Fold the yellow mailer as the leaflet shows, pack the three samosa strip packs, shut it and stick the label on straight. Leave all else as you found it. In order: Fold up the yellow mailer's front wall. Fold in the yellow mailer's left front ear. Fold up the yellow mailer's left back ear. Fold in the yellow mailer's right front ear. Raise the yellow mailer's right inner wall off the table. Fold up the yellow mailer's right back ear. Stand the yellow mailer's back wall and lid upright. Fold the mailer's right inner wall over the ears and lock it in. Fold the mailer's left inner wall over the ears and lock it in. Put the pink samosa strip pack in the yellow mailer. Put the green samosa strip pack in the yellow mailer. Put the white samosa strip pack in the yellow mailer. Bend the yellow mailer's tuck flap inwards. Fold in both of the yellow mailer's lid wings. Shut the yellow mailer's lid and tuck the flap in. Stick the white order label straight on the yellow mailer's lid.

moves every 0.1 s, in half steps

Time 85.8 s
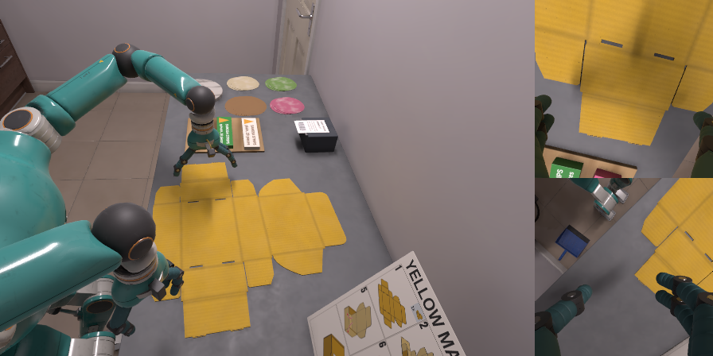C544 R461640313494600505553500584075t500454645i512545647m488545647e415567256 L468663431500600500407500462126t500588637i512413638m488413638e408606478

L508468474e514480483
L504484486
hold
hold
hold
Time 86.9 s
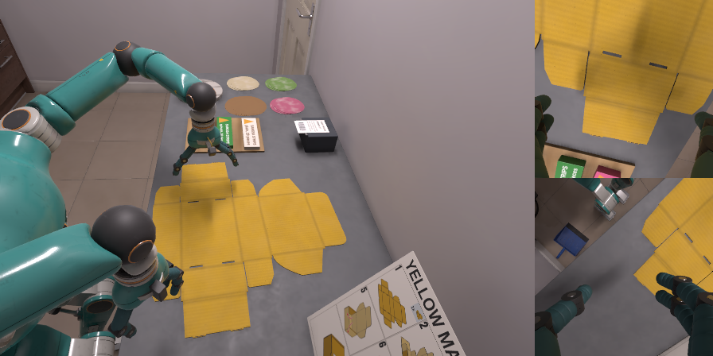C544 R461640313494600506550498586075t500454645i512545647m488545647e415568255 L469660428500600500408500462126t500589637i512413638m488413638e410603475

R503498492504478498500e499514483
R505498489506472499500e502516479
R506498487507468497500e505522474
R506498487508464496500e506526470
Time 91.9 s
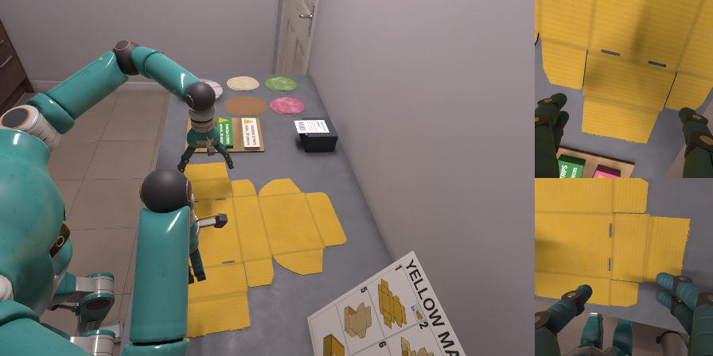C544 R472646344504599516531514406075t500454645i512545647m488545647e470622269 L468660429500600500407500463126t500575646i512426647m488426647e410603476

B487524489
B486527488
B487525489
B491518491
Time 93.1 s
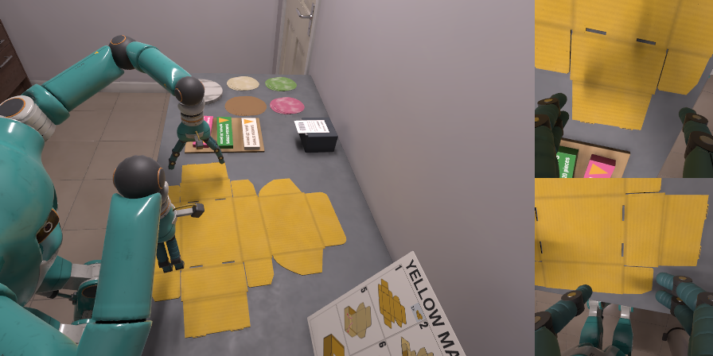C544 R462646349505599516527514405075t500454645i512545647m488545647e456622274 L461660434500600500406500467126t500575646i512426647m488426647e405603484

R511504519497500501500e508488517 L496500492498486499500t500490500i500510500m500510500
R515504524497502501500e508482520 L493500486496472499500t500488500i500512500m500511500
R517504526497502501500e508476520 L490500479494460498500t500490499i500511499m500510499
R518504527e509478523 L486500474494450498500t500493499i500511499m500510499
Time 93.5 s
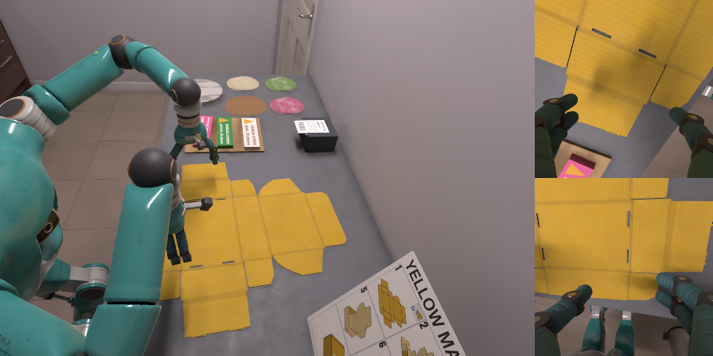C544 R465647355504599513527512404075t500454645i512545647m488545647e458619278 L459660431502600497417500444106t500563646i512440647m488439647e404603484

R520502528497502501500e506476523 L484498470494442498500t500494500i500511500m500511500e498492499
R518506527e506478523 L483500467492438497500t500494500i500512500m500512500e496490499
R517506528497502501500e508486527 L483502467492438497500t500494500i500513498m500512500
R517504528 L482500469491440499500t500493499i500512494m500512495
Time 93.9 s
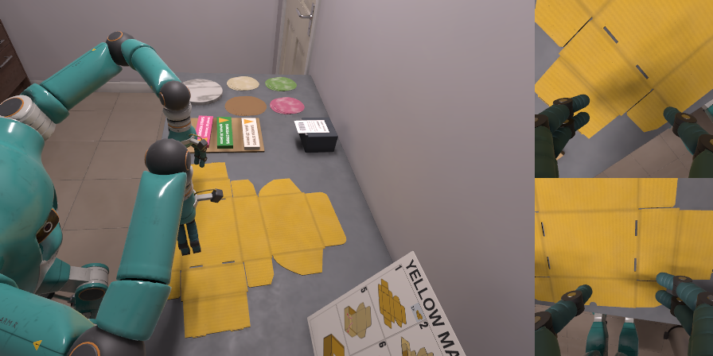C544 R469648361503599511525510404075t500454645i512545647m488545647e459614284 L455660423506600493451497413084t500555646i512455645m488453646e403601484

R517504528497500501500 L482500469491440499500t500492499i500513488m500512490
R518506527497500501500e507490529 L485500468492440497500t500492500i500513486m500513485
R518506527497502501500e506484528 L485500468492438497500t500491497i500511490m500511489
R518504527497502501500e506488531 L483500467493440500500t500490493i500510495m500511493
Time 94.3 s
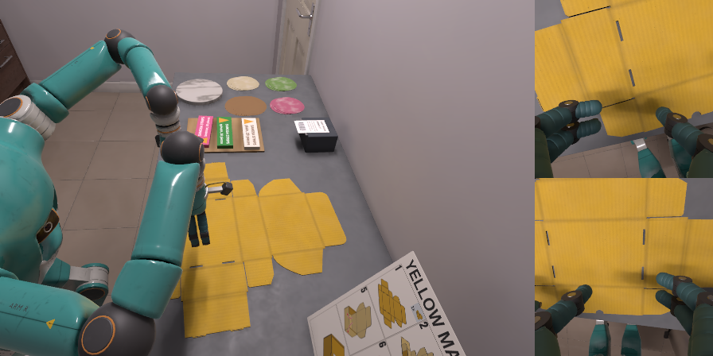C544 R473649367502600509524508403075t500454645i512545647m488545647e461613291 L452660416511599491494491401058t500544644i512471631m488469632e403599484

R517504528497502501500 L483500467491440499500t500490490i500508499m500509498
R517506528497502501500 L483502467492438497500t500488487m500504499
R517504528 L483500467492438497500t500490491m500503500e506478484
R518504527497500501500 L483500467493440500500t500492494i500501500m500502500
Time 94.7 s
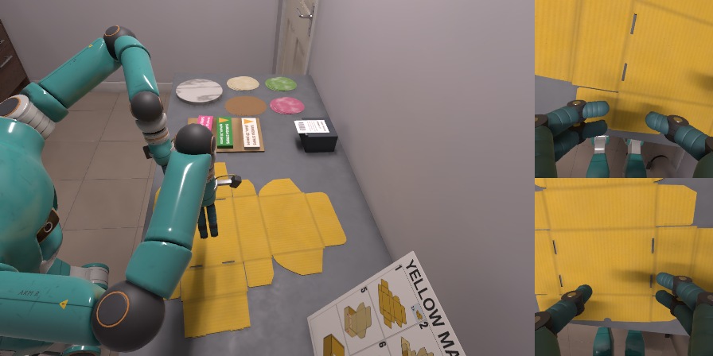C544 R477650373502600507523506403075t500454645i512545647m488545647e463612298 L448661409517598491539485409037t500530630i512477631m488476631e404595481

R518504527497502501500 L485500468493440500500t500494498
R519506529497502501500 L485502468492438497500t500498501m500501500
R517506528496502499500 L483500467492438497500t500496500
R517504526 L483500467492440497500e515476467
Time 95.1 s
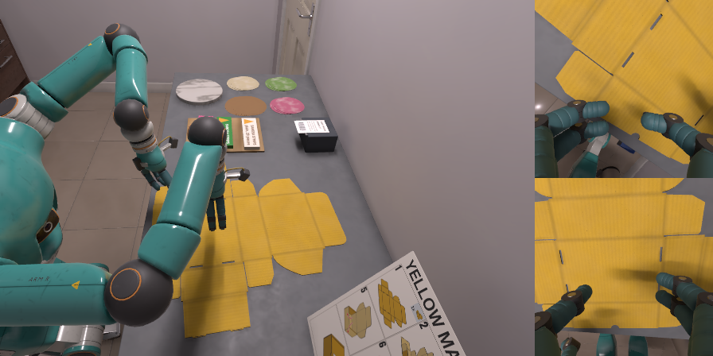C544 R481651379501600504522504403075t500454645i512545647m488545647e464612307 L446661402521597494572480433033t500526630i512477631m488477631e408592475

R518504527497500501500 L483500467492440497500
R518504527497502501500 L485500468492438497500t500499500
R517506528497502501500 L485502468493440500500
R517506528 L483500467493440500500
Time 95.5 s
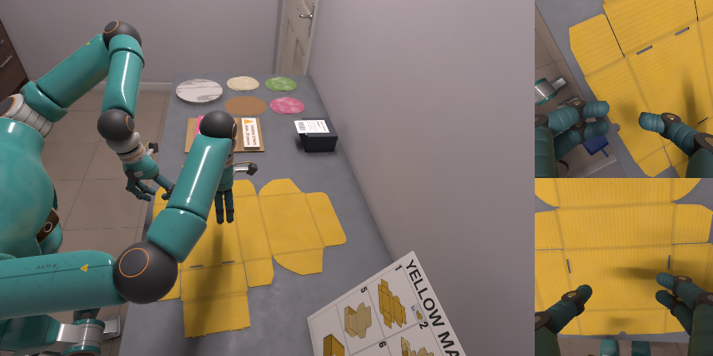C544 R485652386500600502521502402075t500454645i512545647m488545647e464612315 L442661394525597500595476478030t500524630i512477631m488477631e412587467

R517508526497500501500 L485500468492440497500e515476452
R516516523 L487508472492446497500e513480456
R513524521498502499500 L488518475494454498500
R508538513 L492536483496470499500
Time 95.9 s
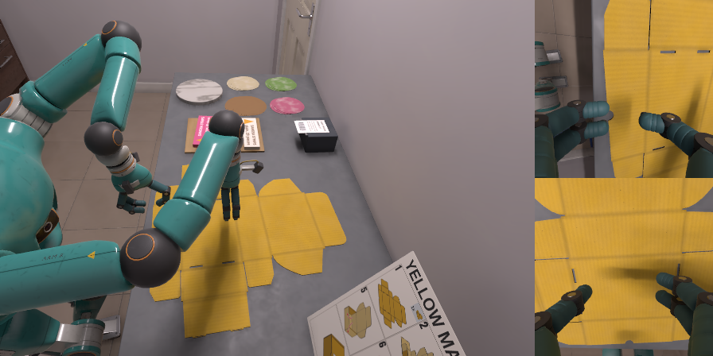C544 R488657390500600500520500402075t500454645i512545647m488545647e464613322 L439663388526597505595474516030t500524630i512477631m488477631e415583457

R504548505 L497550493497486501500
R502548501 L498550499500494500500
R502534501 L500536500500498500500
R500518500 L500518500
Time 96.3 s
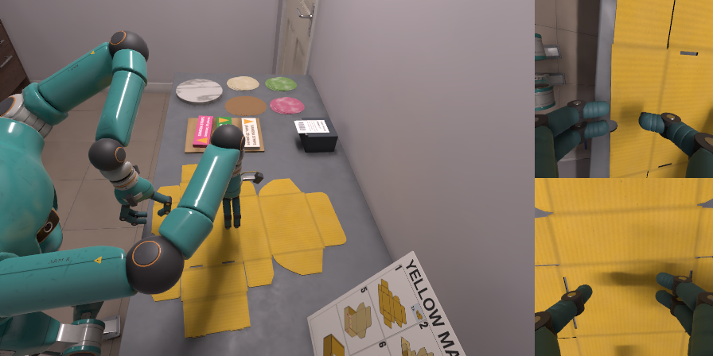C544 R489666391500600500520500402075t500454645i512545647m488545647e464618321 L439673388525597505595474520030t500524630i512477631m488477631e420588454

L500506500
hold
hold
R500510500 L501508498
R500522500 L501516498501500498500
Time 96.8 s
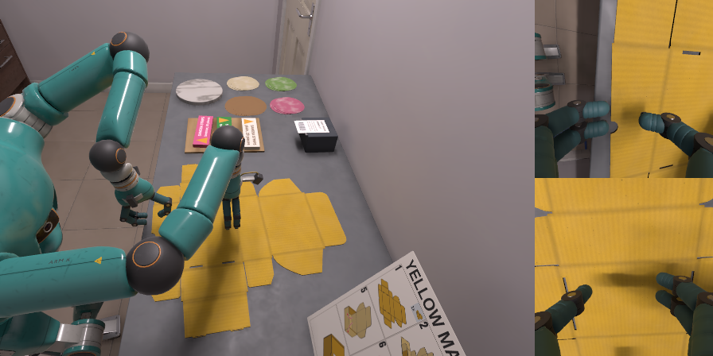C544 R488666391500600500520500402075t500454645i512545647m488545647e464619321 L439674388525597505595474520030t500524630i512477631m488477631e420589454

R500536500 L501522498
R502542501 L499522497499500497500e507506490
R502538501 L499522497e507506490
R500534500 L501522498
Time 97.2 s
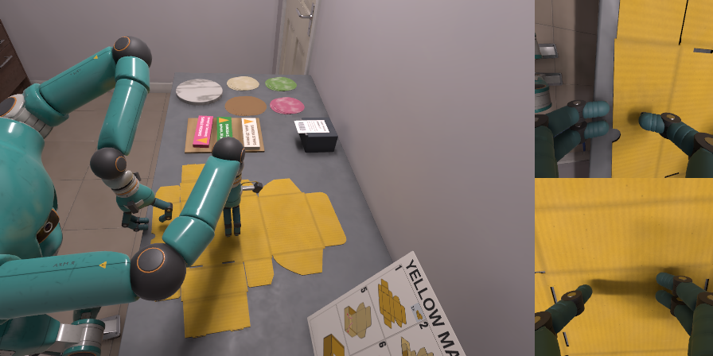C544 R489675391500600500520500402075t500454645i512545647m488545647e465623321 L439679387527596506594473520030t500524630i512477631m488477631e422590452

R499528502 L501522498
R500522500 L502518501
R500516500
Li500497503
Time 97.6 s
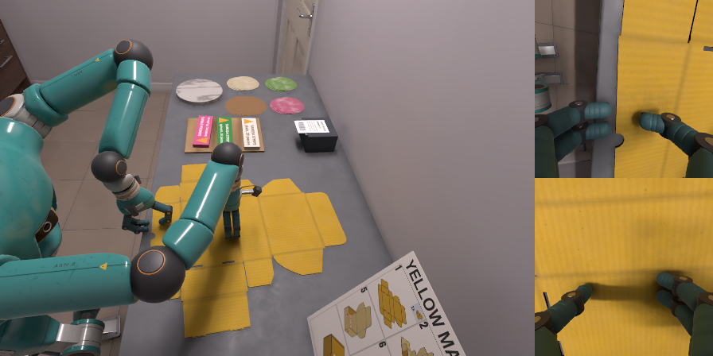C544 R488678391501600500520500402075t500454645i512546646m488546646e465625321 L439681387526596505594473520028t500524630i512480628m488479628e423592451

Ri500499500 Lm500497503
Rm500499501 L504512501501500498500i500496504m500496504
Li500495504
R501518498 L506512502m500495505
R501526498m500498501 L514510504501500496500i500494505
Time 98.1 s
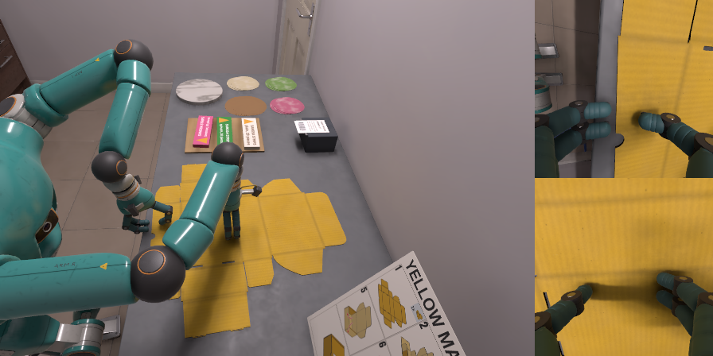C544 R488678391501600500520500402076t500454645i512546646m488546646e465625321 L439681387526596505594473519028t500524630i512479629m488479629e423592452

R501534498t500499501 L521510504502500494500i500494505m500494505
L523510506504498491500i500495504
R501536498 L523510506504498486500
Rm500498502 L517504507505500482500
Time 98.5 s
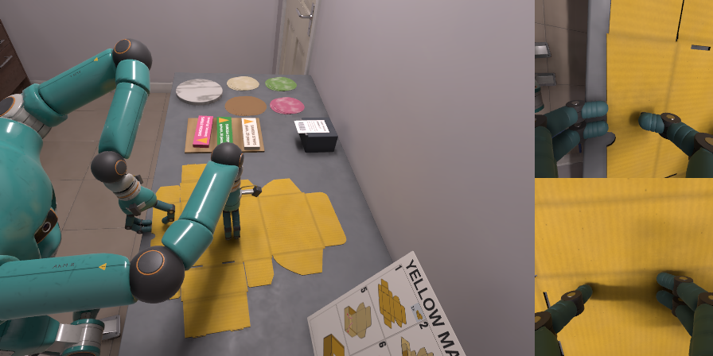C544 R488678391501600500520500402076t500454645i512546646m488546646e465625321 L441680387532595506593468519031t500524630i512476631m488476631e423591451

R504504501i500498501m500497502 L504504501499500502500
Li500499502
R503506502501500498500 Li500499502m500499502
Rt500501500 Li500500502
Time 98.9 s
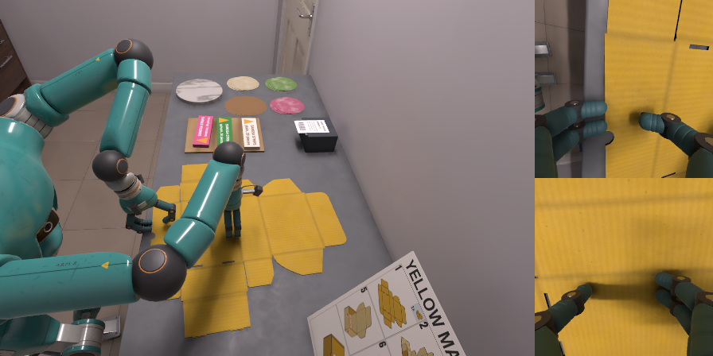C544 R489677391501600500520500402075t500453646i512544647m488545647e465625321 L441679387530595505593469519032t500524630i512475632m488475632e423592451

Ri500501500 Li500500501m500500501
Ri500500499m500499500 L502506501i500500501
R502512501t500505499i500496499m500496499 L496508502501500503500
R502518501t500509499i500493499m500493499 L490510501501498506500i500501500m500501500
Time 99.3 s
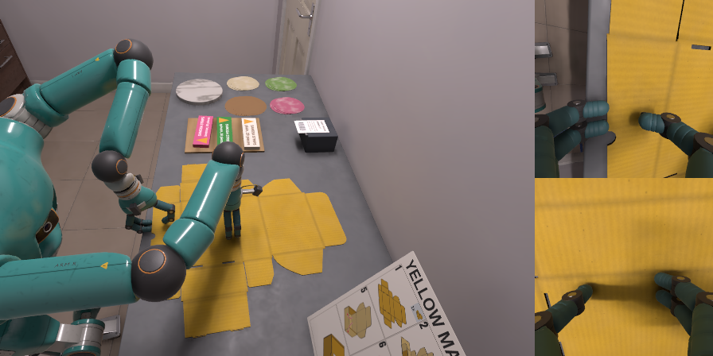C544 R489678391501600500520500402073t500454645i512542646m488546646e465625321 L441680387529596506594471519030t500524630i512477632m488477632e423592451

R501524498t500510499m500492500 L492514502501498506500m500499500
R501530498t500507500i500498500m500492500 L496520502
Rt500504501i500501501m500494501 L499520502i500496502
Rt500502501i500502501m500495501 Lm500494503
